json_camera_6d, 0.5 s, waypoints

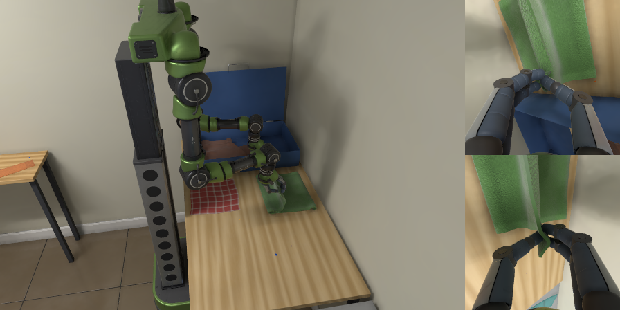R 227 169 1555, 55 59 59, 80 -57 -18, 0, tips 0 -5 142, 12 6 145, -12 7 144. L 190 36 1739, 57 76 31, -76 33 56, 0, tips 0 6 142, 12 -5 144, -12 -9 145. Base. Camera 1963, -1 -81 -59
{"right": {"position": [0.227, 0.169, 1.555], "rotation": [-0.226, -0.573, 0.788, 0.804, -0.566, -0.181], "gripper": 0.000, "thumb": [0.000, -0.005, 0.142], "index": [0.012, 0.006, 0.145], "middle": [-0.012, 0.007, 0.144]}, "left": {"position": [0.190, 0.036, 1.739], "rotation": [-0.327, 0.556, -0.764, -0.757, 0.330, 0.564], "gripper": 0.000, "thumb": [0.000, 0.006, 0.142], "index": [0.012, -0.005, 0.144], "middle": [-0.012, -0.009, 0.145]}, "base": [0.000, 0.000, 0.000]}

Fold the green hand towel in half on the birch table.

{"right": {"position": [0.230, 0.175, 1.559], "rotation": [-0.226, -0.572, 0.788, 0.804, -0.566, -0.180], "gripper": 0.000, "thumb": [0.000, 0.012, 0.132], "index": [0.012, -0.009, 0.137], "middle": [-0.012, -0.007, 0.137]}, "left": {"position": [0.192, 0.041, 1.745], "rotation": [-0.326, 0.558, -0.763, -0.758, 0.329, 0.564], "gripper": 0.000, "thumb": [0.000, -0.013, 0.132], "index": [0.012, 0.008, 0.137], "middle": [-0.012, 0.008, 0.137]}, "base": [0.000, 0.000, 0.000]}
